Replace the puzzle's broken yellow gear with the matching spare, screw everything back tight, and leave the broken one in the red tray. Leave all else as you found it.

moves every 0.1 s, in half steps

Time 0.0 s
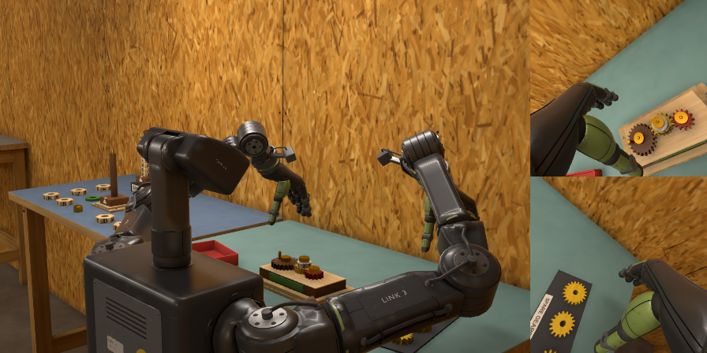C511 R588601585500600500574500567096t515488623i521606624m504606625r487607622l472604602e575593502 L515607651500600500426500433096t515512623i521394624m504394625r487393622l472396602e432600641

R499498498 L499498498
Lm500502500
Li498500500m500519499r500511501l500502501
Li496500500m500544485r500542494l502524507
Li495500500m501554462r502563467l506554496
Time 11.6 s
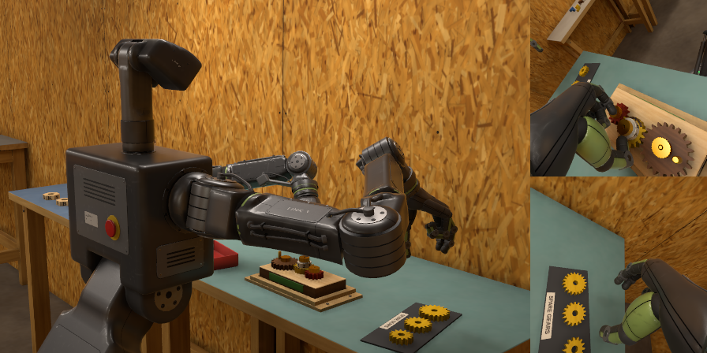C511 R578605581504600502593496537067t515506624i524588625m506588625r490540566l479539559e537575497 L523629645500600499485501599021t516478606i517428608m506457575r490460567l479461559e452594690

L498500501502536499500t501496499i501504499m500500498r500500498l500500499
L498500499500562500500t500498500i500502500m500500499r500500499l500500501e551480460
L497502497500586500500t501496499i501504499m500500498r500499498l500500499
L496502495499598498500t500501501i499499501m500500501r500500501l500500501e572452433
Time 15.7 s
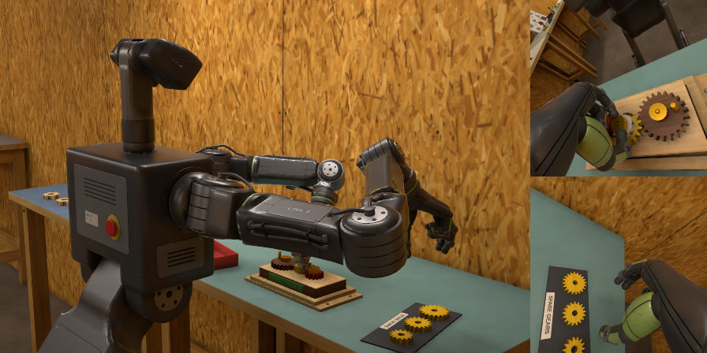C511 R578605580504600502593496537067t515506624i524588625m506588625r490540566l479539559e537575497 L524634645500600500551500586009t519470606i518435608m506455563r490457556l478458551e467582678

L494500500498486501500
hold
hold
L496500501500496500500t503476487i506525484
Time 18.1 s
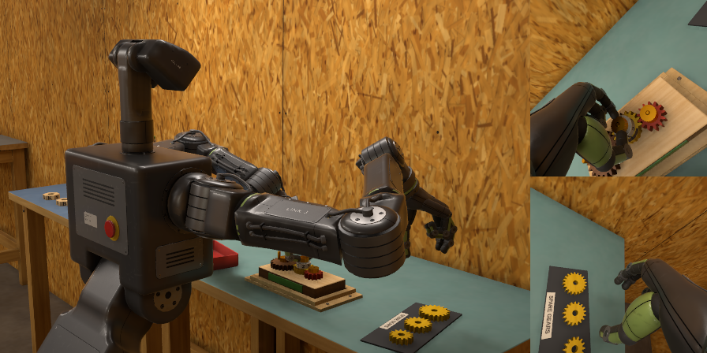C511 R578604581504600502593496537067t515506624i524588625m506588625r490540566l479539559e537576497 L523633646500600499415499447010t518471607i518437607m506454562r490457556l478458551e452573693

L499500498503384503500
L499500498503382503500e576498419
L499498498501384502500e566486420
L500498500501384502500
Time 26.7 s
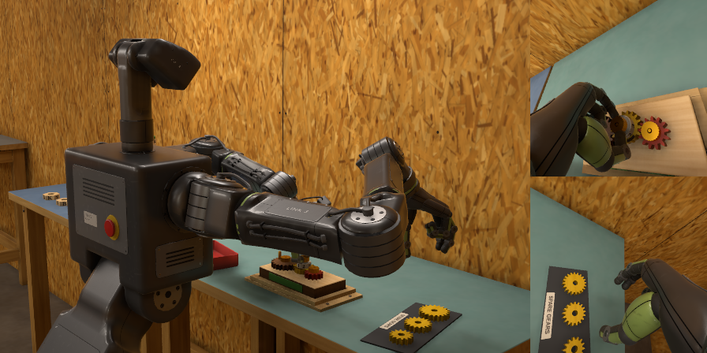C511 R578604580504600502593496537067t515506624i524588625m506588625r490540566l479539559e537575497 L523633645500600499464499407010t516471606i518436607m506455563r490457556l478458551e462576683

L499498498501384504500
L499498498501384502500e552504428
Re499500498 L499500498501384502500e543478429
L499500498501388502500e536472433
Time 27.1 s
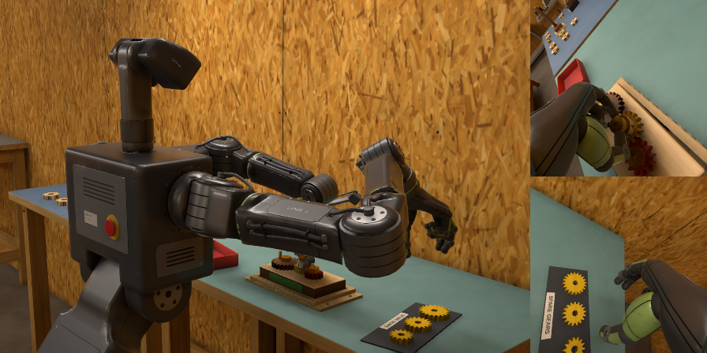C511 R578605581504600502593496537067t515506624i524588625m506588625r490540566l479539559e538575497 L523633645501600500548500412010t516471606i518436607m506455563r490457556l478458551e473573668

L499498498499414502500e525484451
L499498498499446502500e512488469
L499500498499466502500e510474470
L499500498498472501500e509444460
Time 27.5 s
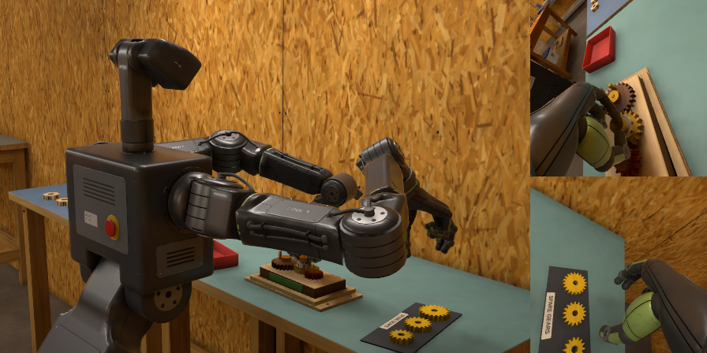C511 R578604581504600502593496537067t515506624i524588625m506588625r490540566l479539559e538576497 L523634645500600500578501438010t516470606i518435607m506455563r490457556l478458551e477569660

L499498498498482501500e507450462
hold
L500498500498498501500
hold
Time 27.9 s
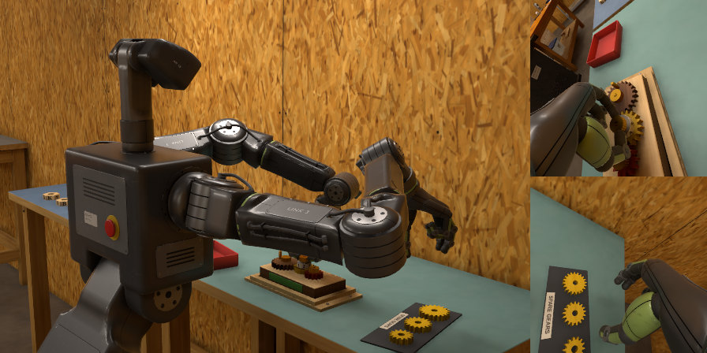C511 R578605581504600502593496537067t515506624i524588625m506588625r490540566l479539559e538576497 L523634645500600500582500443010t516470606i518435608m506455563r490457556l478458551e477562656

Lt502495498i501507498
Lt501498499i500503499
L498498499t500501500i500499500
Lt500503501i500497500
Lt499505500i499496500
hold
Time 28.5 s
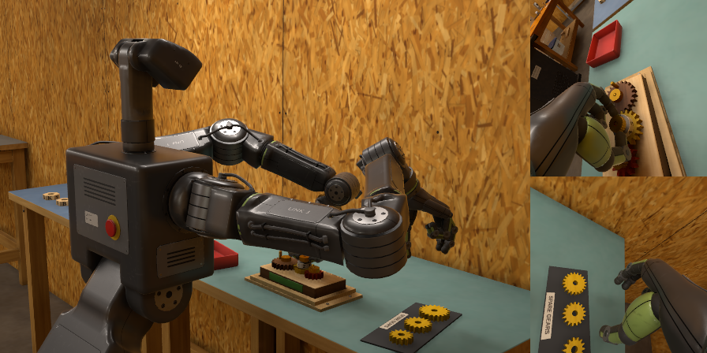C511 R578605581504600502593496537067t515506624i524588625m506588625r490540566l479539559e538576497 L523634645500600500582500443014t516473606i517432608m506455563r490457556l478458551e477562656

Lt500502500m500500502r500501501l500501501
L496496499m500501506r500502504l500500503
L496496499500504500500l500501504e501508502
L496498501500522500500t501500500m500500506r500501507l501502506e497510511
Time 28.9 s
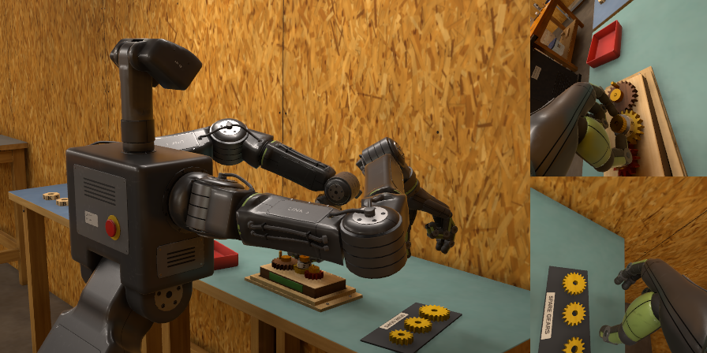C511 R578605580504600502593496537067t515506624i524588625m506588625r490540566l479539559e538576497 L523633645500600500581500442017t516475606i517431608m506456568r490459559l478459554e477563657

L496500501500546500500m500500506e493520525
L494498502500578500500r500500504l500500502e485532546
L494498502499602498500r500500502l500500502e477542561
L497498503499610498500m500500501e468538566
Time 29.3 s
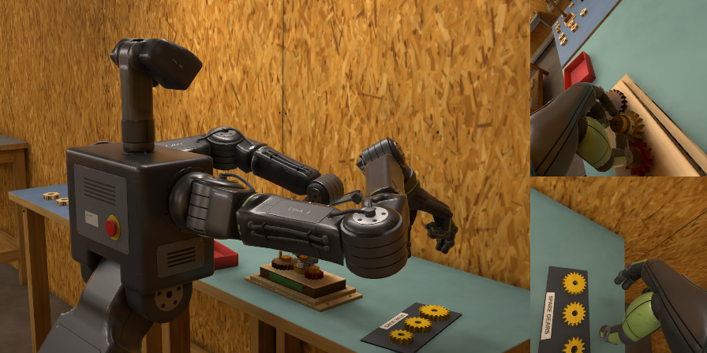C511 R578605581504600502593496537067t515506624i524588625m506588625r490540566l479539559e538576497 L523633645499600499538500408017t517475606i517431608m506456574r490460565l478460558e473569667

L499498502499612498500r500500501e461526566
L499496502499614498500e453490566
L498496501499614498500l501501500
L498498501499612498500
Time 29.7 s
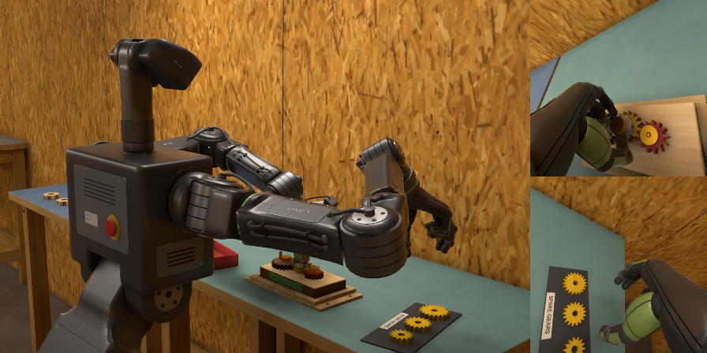C511 R578604581504600502593496537067t515506624i524588625m506588625r490540566l479539559e538575497 L523633646499600499454499411017t517475606i517431608m506456574r490460566l479461560e463569682

L498498501499614498500
L496498501499614498500
L496498501499610498500e428498553
L499498502499598498500
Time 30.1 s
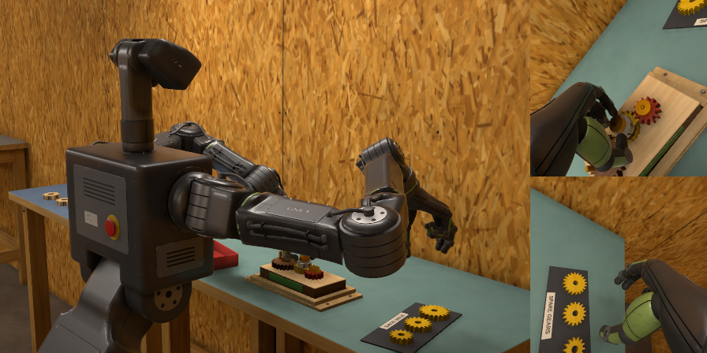C511 R578604581504600502593496537067t515506624i524588625m506588625r490540566l479539559e537575497 L523633646499600500403499477017t517475606i517431608m506456574r490460566l479461559e447568696

L501498502498582499500
L500500500498574499500e478492511
L501498502498568499500
L501496502499564498500
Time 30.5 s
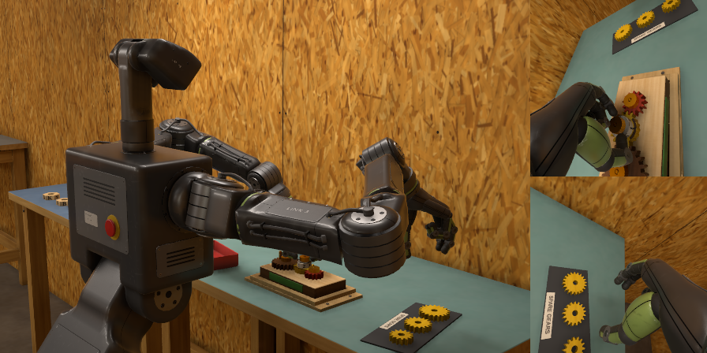C511 R578605580504600502593496537067t515506624i524588625m506588625r490540566l479539559e537576497 L523634646499600500406499535017t517475606i517431608m506456574r490460566l479461559e441566699

L501496502499564498500e499540504
L500498500499566498500e506574500
L498500501499574498500e519594488
L496502499502582499500
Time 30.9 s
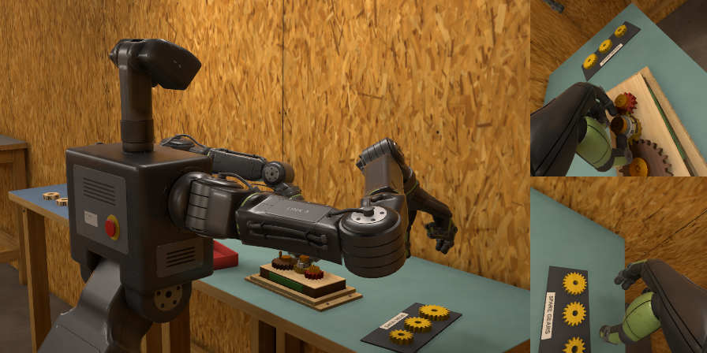C511 R578605581504600502593496537067t515506624i524588625m506588625r490540566l479539559e537575497 L524633646499600499436500577017t517475606i517431608m506456574r490460566l479461559e442581699

L498500501502592499500
L499500498501604498500
L499498496499612498500
L497500497499616498500
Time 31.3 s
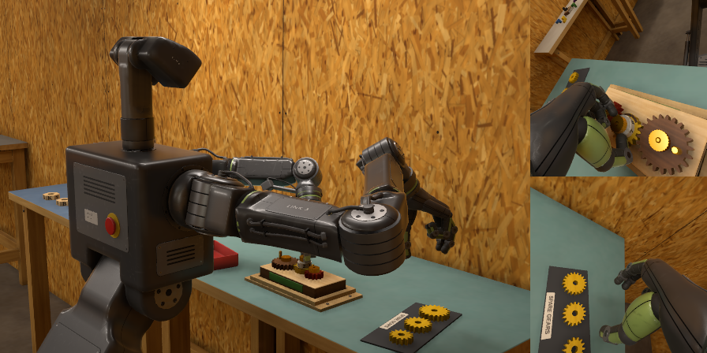C511 R578605581504600502593496537067t515506624i524588625m506588625r490540566l479539559e537575497 L524634645500600499507501600017t517475606i517431608m506456574r490460566l479461559e457586688

L495500497501616498500e590474408
L496498499504616499500e579462401
L496496501504600499500
L496496501502578499500
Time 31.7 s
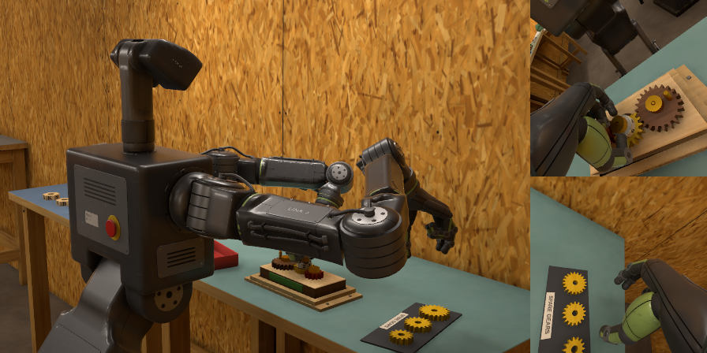C511 R578605580504600502593496537067t515506624i524588625m506588625r490540566l479539559e537576497 L523634644500600499579501562017t517475606i517431608m506456574r490460566l479461559e473581669

L497496503502550499500
L497498503504522499500e512488478
hold
L496498501
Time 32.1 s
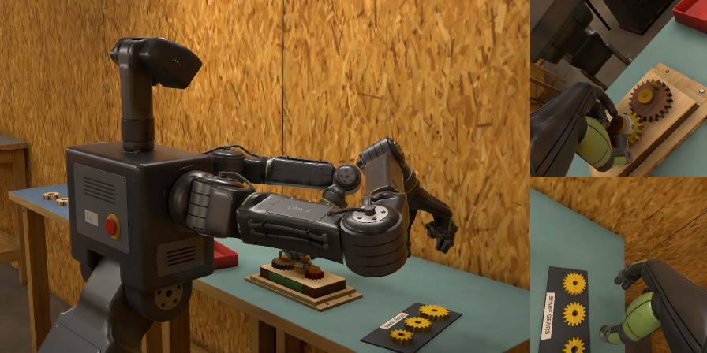C511 R578604581504600502593496537067t515506624i524588625m506588625r490540566l479539559e538575497 L523633645500600500591500542017t517475606i517431608m506456574r490460566l479461559e475579664

L496498499500500500500
Lt501495500i501505500
hold
Li501505500
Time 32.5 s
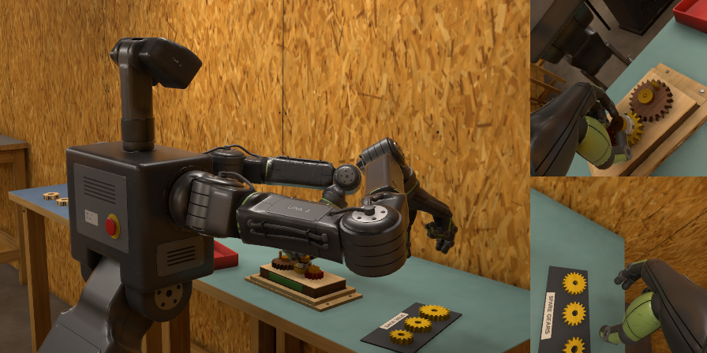C511 R578605581504600502593496537067t515506624i524588625m506588625r490540566l479539559e537575497 L523633645499600500591501542011t517471607i518435608m506456574r490460566l479461559e475579664

Lt500499500i500501500
Lt500500499i500503498
L496500501t500497498i501506497m500500497r500500497l500500498
Lt500495497i501508496
L496498501i501507497m500500497r500500497l501500497
Lt501493498i502508497m500500497r500500497
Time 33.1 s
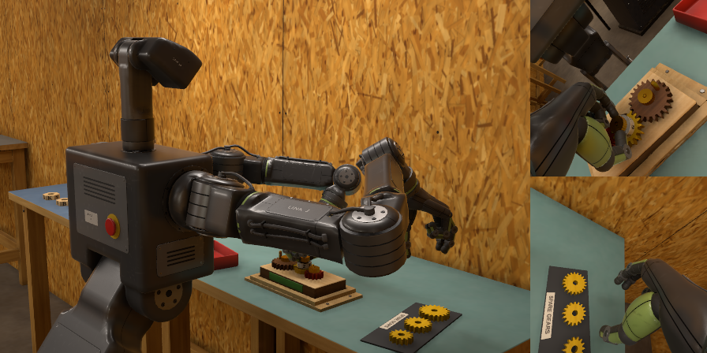C511 R578605580504600502593496537067t515506624i524588625m506588625r490540566l479539559e537575497 L523634645500600500591501542010t517471605i518436607m506456571r490460563l479461557e475580664

Lm500500497r500500497l501499497
Lt501494498m500500497r500500497
Lm500500497r500500497l500500498
L496498501500488500500m500500497l500500498
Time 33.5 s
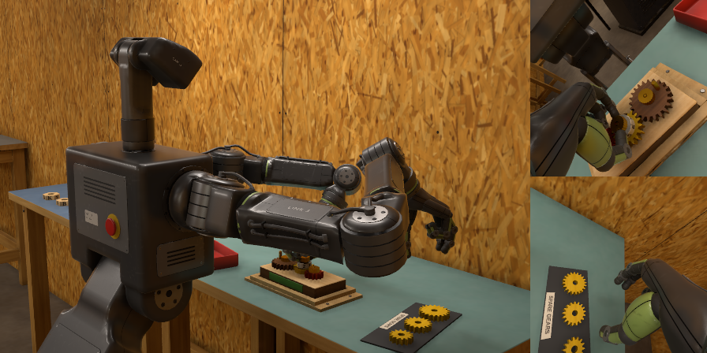C511 R578605580504600502593496537067t515506624i524588625m506588625r490540566l479539559e537575497 L523634645499600500590501543009t518471606i519436608m506456567r491460559l479461554e475579664

L497498503500464500500m500500497r500499497
L497498503500434500500
L497498503500408500500m500499498l500499499e451512575
L497498503500392500500
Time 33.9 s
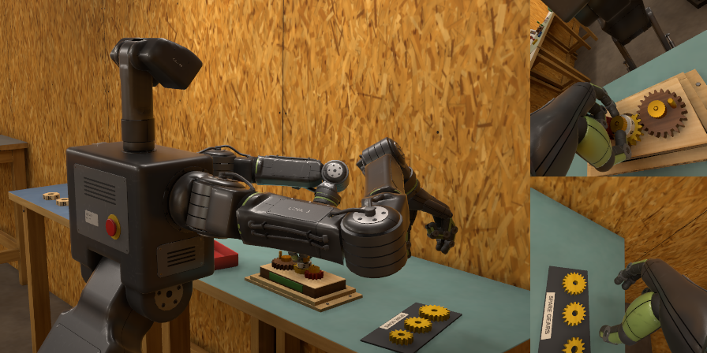C511 R578605581504600502593496537067t515506624i524588625m506588625r490540566l479539559e538575497 L524634645500600501553500585010t517470606i519436608m506456564r491459557l479460552e469581674

L497498503500384500500i500509497r499499499l500499499e418506596
L495498504498384501500
L495498504498386501500
L497496503500394500500r500498499l500499499e425480556
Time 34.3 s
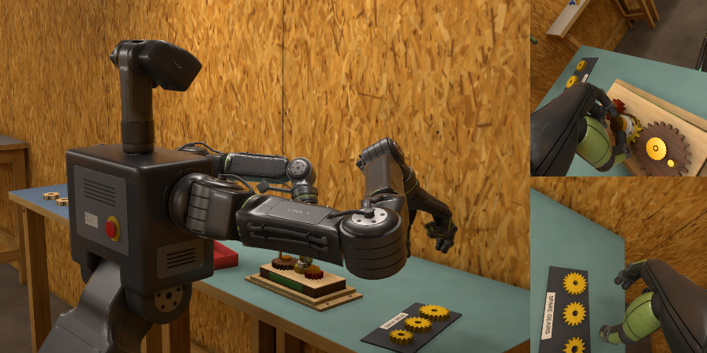C511 R578604581504600502593496537067t515506624i524588625m506588625r490540566l479539559e538576497 L524634646499600501470499596010t517470606i517436608m506455563r490458556l478459551e451582693

Re497496497 L496496501499406498500e442454542
L494498502499416498500
L494496500498426499500e471442515
L493496498498432501500
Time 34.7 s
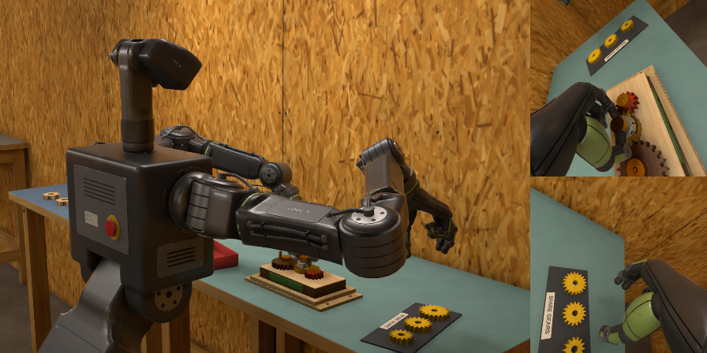C511 R578605581504600502593496537067t515506624i524588625m506588625r490540566l479539559e537575497 L524634646499600500421500561010t517470606i517436609m506455563r490457555l478458551e441571700

L493498498500436500500e494460500
L493498498500438500500e500506500
L493498498501428502500e503546503
L494498500501418502500
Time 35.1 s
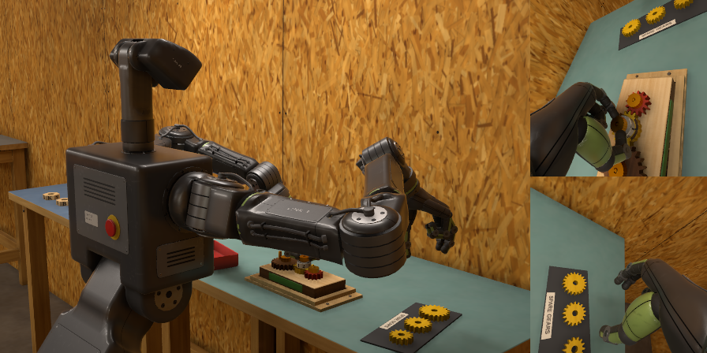C511 R578604581504600502593496537067t515506624i524588625m506588625r490540566l479539559e537575497 L523633646499600499401499513010t517470606i517436608m506455563r490457555l478458551e440571700

L496500499502410501500
L495500497502398501500
L495498497502388501500
L498500499502386501500
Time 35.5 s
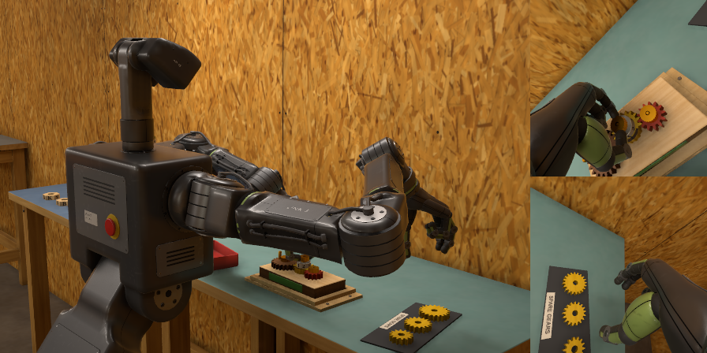C511 R578605581504600502593496537067t515506624i524588625m506588625r490540566l479539559e537575497 L523633646500600499421499439010t518471606i518436608m506455563r490457555l478458551e452574693

L498500499502384501500e581514428
Re501504502 L497500497501384502500e576488421
L499498496501386502500e566488420
L499498498501386502500e555506427
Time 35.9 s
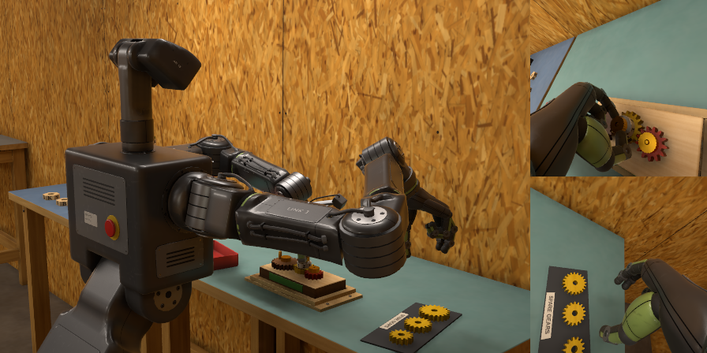C511 R578604580504600502593496537067t515506624i524588625m506588625r490540566l479539559e538576497 L523633645500600499496499400010t517471606i518436608m506455563r490457555l478458551e467574677

Re500500500 L499500498501384502500e547494427
L497500497501384504500e538476430
L499498498501398502500e528474441
L499498498500432500500e520488461
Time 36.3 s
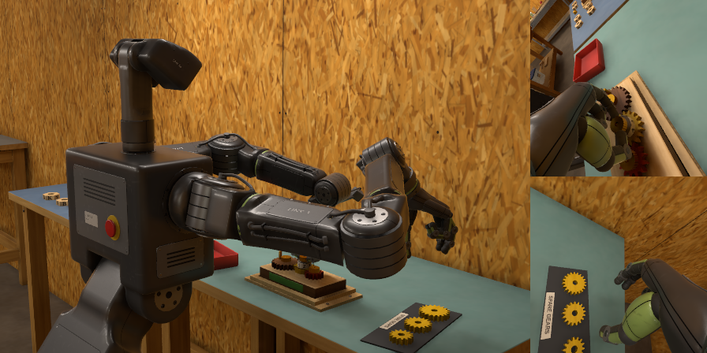C511 R578605580504600502593496537067t515506624i524588625m506588625r490540566l479539559e538576497 L523633645500600501568501427010t517471606i517436608m506455563r490457555l478458551e475571664

L498500499498458501500e509482474
L497500497498470501500e511450461
L498498499500478500500e508442458
L498498501
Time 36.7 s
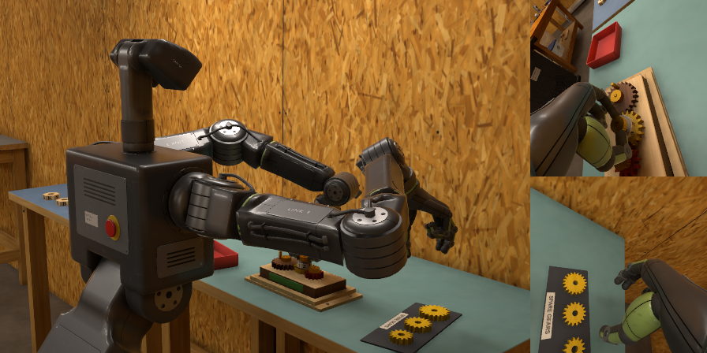C511 R578605581504600502593496537067t515506624i524588625m506588625r490540566l479539559e538576497 L523633645500600501582501442010t518471606i518436608m506455563r490457555l478458551e477563657

L498498501498498499500
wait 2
Lt500497499i501504498
Lt500501500i500499500
Lt500503500i500498500
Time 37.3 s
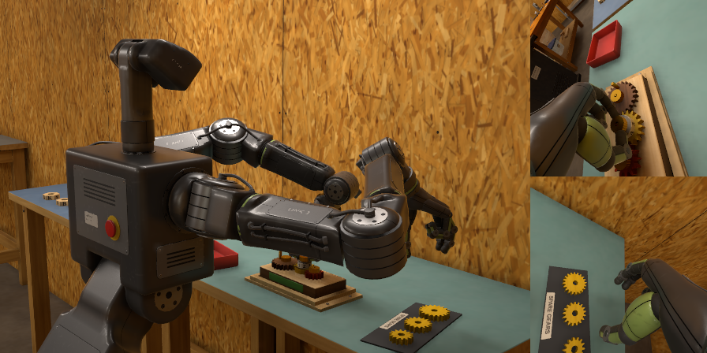C511 R578605581504600502593496537067t515506624i524588625m506588625r490540566l479539559e538576497 L523633645500600500582500442011t518471607i518435608m506455563r490457555l478458551e477562657

L498498501t500505501i500496500
Li499496500
Lt499502500m500500501
Lm500501505r500501502l500501501
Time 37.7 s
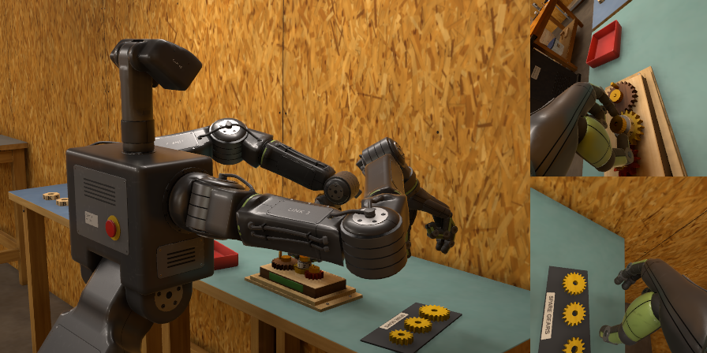C511 R578605581504600502593496537067t515506624i524588625m506588625r490540566l479539559e538576497 L523633645500600500582500442018t518476607i517431608m506455563r490457555l478458551e477562657

Lm500500506r500502506l501502505
L496498499500514500500i500500499m500500506r500502504l500502504e500510506
L496498501500538500500m500500506r500502506l501501506e496516520
L494498502500568500500r500501505e487524539
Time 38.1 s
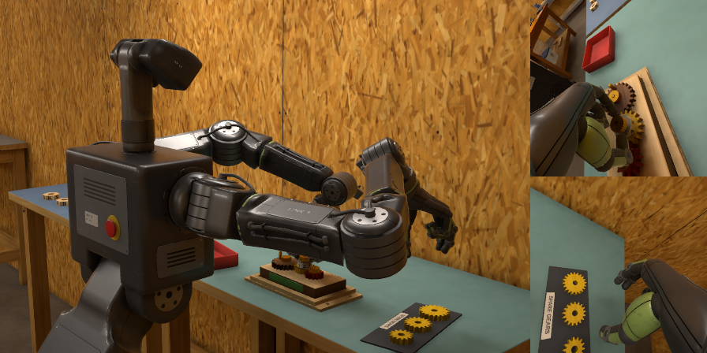C511 R578605580504600502593496537067t515506624i524588625m506588625r490540566l479539559e538576497 L523633645500600499573500432017t517476607i517431608m506456571r490459561l478461556e476563659

L494498502500596500500r500501505l501500504e479540556
L497498503499610498500m500500501r500500502l500500502e471544565
L497498503501612496500r500500501e464536567
L499496502501614498500
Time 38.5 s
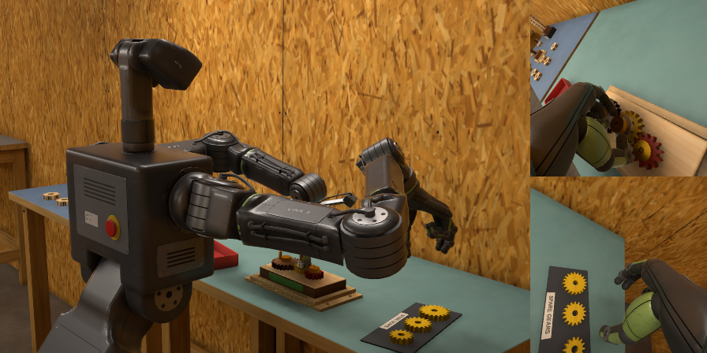C511 R578604581504600502593496537067t515506624i524588625m506588625r490540566l479539559e538575497 L523633645500600499503499400017t517476607i517431607m506456574r490460566l479461559e470571674

L499498502499614498500
L498498501499614498500
L496498501499614498500
L496496501499614498500e423486565
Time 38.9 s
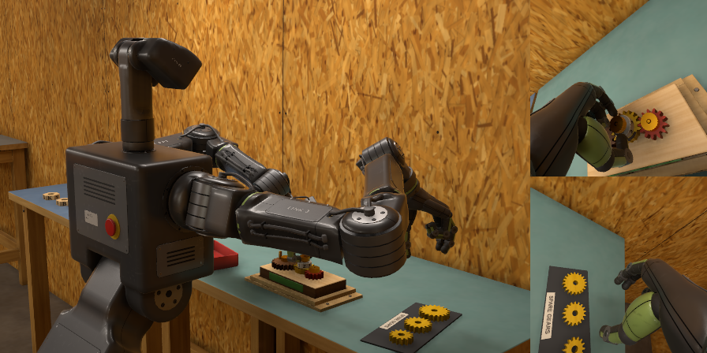C511 R578605581504600502593496537067t515506624i524588625m506588625r490540566l479539559e537575497 L523633646500600500425499433017t517476607i517431607m506456574r490460566l479461559e456569689

L498498501499614498500
L498498501499602498500
L501496502498586499500e457494525
L501498502498576499500
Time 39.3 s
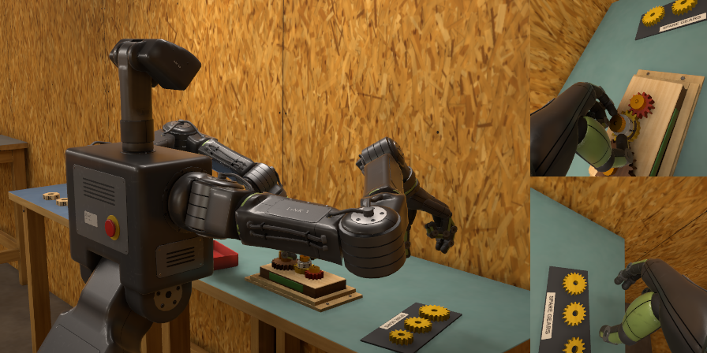C511 R578604581504600502593496537067t515506624i524588625m506588625r490540566l479539559e537576497 L523633646499600500400499505017t517476607i517431607m506456574r490460566l479461559e443567698

L501498502498570499500
L501498502499566498500
L501498502499564498500
L500498500499564498500e505562503
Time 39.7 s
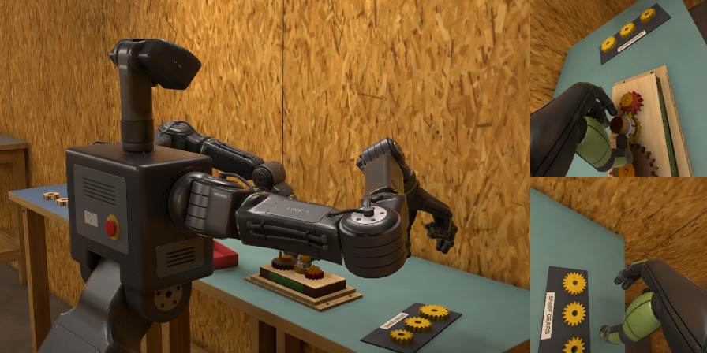C511 R578605580504600502593496537067t515506624i524588625m506588625r490540566l479539559e537576497 L523633646499600500415500553017t517476607i517431607m506456574r490460566l479461559e440569700

L498498501501572498500e515592493
L496500501502580499500
L498502499500588500500
L499498498499602498500
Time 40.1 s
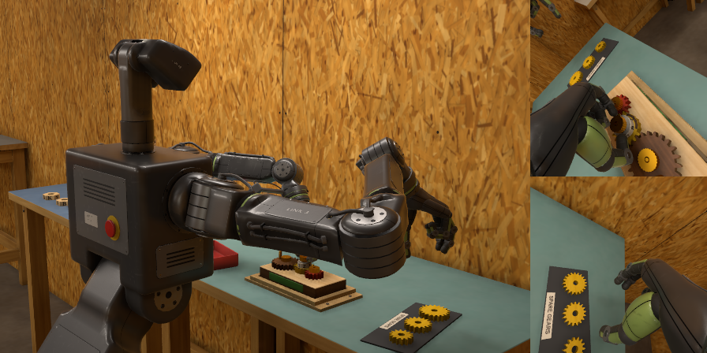C511 R578605581504600502593496537067t515506624i524588625m506588625r490540566l479539559e537576497 L523633646499600500460500591017t517476607i517431607m506456574r490460566l479461559e446584696

L499500498501612498500
L498498499501614498500
L497498497502616499500e591478408
Re499496498 L495498497502616499500e585462401
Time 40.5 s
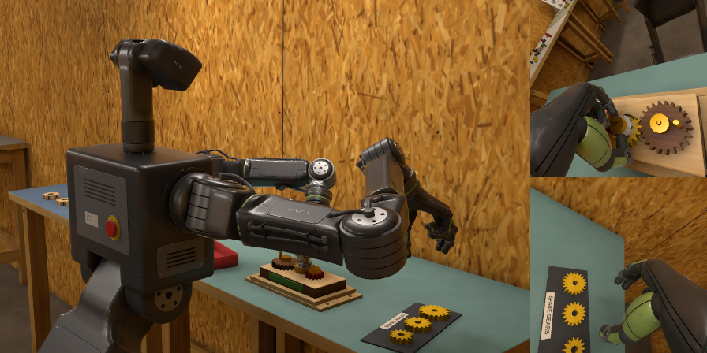C511 R578605581504600502593496537067t515506624i524588625m506588625r490540566l479539559e537576497 L523634645500600499543501590017t517476607i517431607m506456574r490460566l479461559e464584680

L496498499501608498500
L496496501503588497500
L497498503504560499500
L497498505504530499500
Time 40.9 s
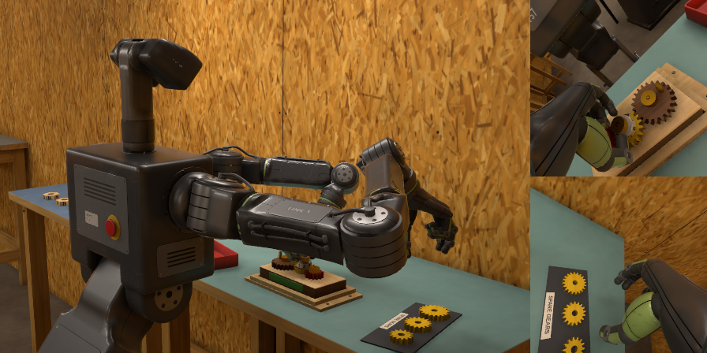C511 R578605580504600502593496537067t515506624i524588625m506588625r490540566l479539559e537575497 L523633645500600499589501546017t517476607i517431607m506456574r490460566l479461559e475580665

hold
L496498501
hold
hold
Lt501495500i501505501
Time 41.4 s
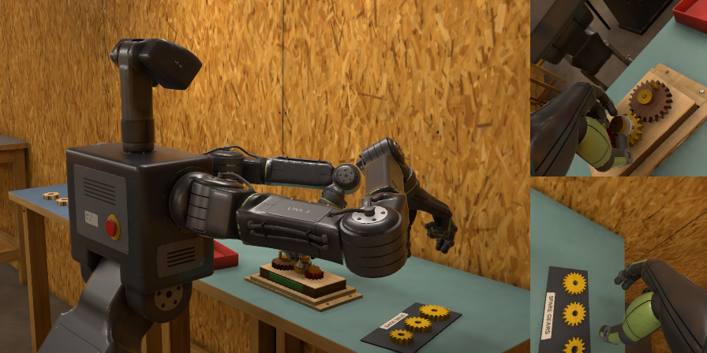C511 R578605581504600502593496537067t515506624i524588625m506588625r490540566l479539559e537575497 L523633645500600500591500542017t517476607i517431607m506456574r490460566l479461559e475580665

hold
L498500499i501505500
Li500506500
Lt499501499i500503498
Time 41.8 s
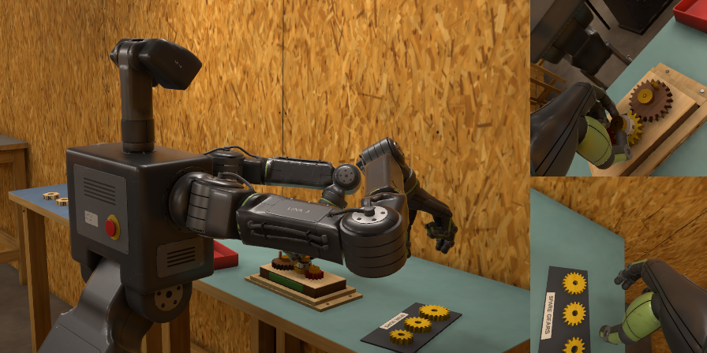C511 R578605581504600502593496537067t515506624i524588625m506588625r490540566l479539559e537575497 L523633645500600500591500542011t518472607i518435608m506456574r490460566l479461559e475580664

Lt500498498i501505497m500500498r500500498l500500498
L498498501t500494497i501507496m500500497r500500497l501500497
Lm500500497
Lt500493498i501509497m500500497r500500497l501499497
Lm500500497r500500497
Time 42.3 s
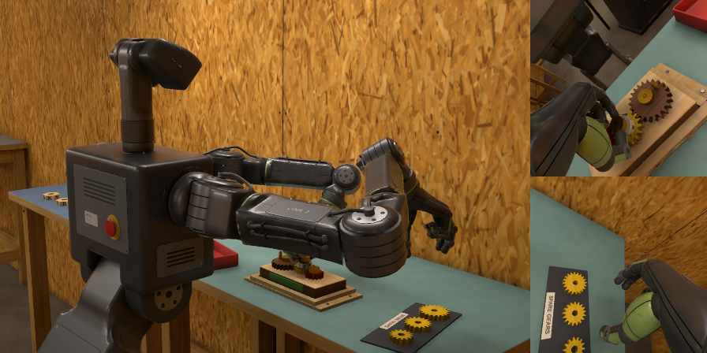C511 R578605581504600502593496537067t515506624i524588625m506588625r490540566l479539559e538575497 L523633645500600500591500542010t517471606i518436608m506456570r490460562l479460556e475580664

Lm500500497l500500498
Lm500500497r500500497l500500498
L498498501500492500500
L498498501500472500500i502509496m500500497r500499497l500499498e492498515
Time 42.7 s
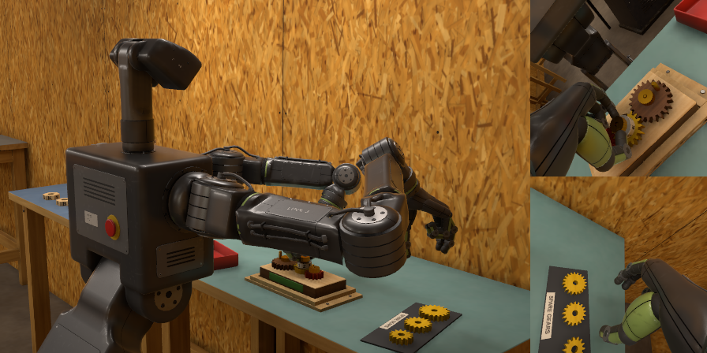C511 R578605581504600502593496537067t515506624i524588625m506588625r490540566l479539559e538575497 L523633645500600500590500544009t517471606i517436608m506456566r491460559l479460553e475580664

L498498501500444500500
L499498502500414500500
L499498502500394500500m500499498r499499499l500499499e438510587
L497498505498386501500
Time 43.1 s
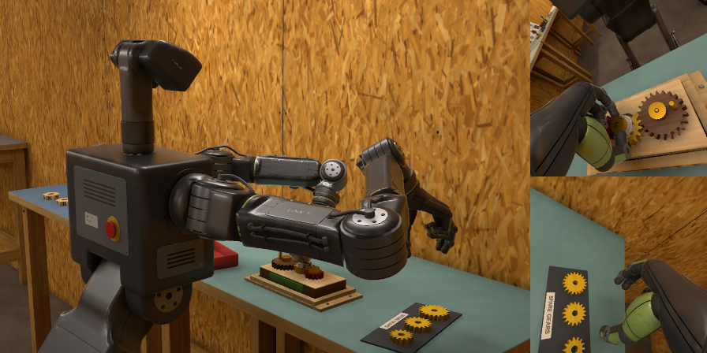C511 R578605581504600502593496537067t515506624i524588625m506588625r490540566l479539559e538576497 L524633645500600501550499587010t517471606i518436608m507456564r490459557l479459552e466582678

L497498505498384501500
L497498503500384500500t501494497r500498499e415496578
L497496503500390500500
L496496501498402501500e435460547
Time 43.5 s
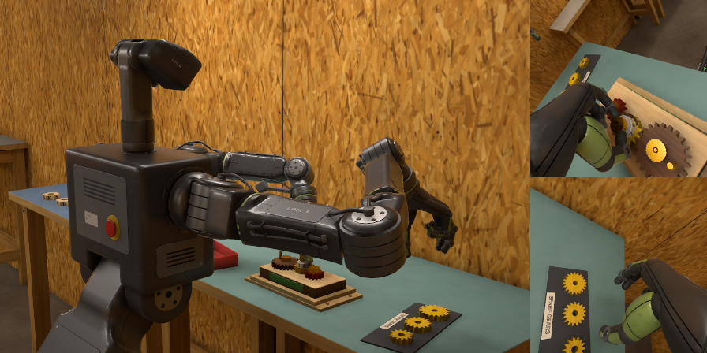C511 R578604581504600502593496537067t515506624i524588625m506588625r490540566l479539559e537575497 L524633645499600501467499594010t517471606i518436608m507455563r490457556l478458551e448581695

L494496502498414499500
L494496500498422499500e468442518
L496496499498430501500
L496496499500436500500
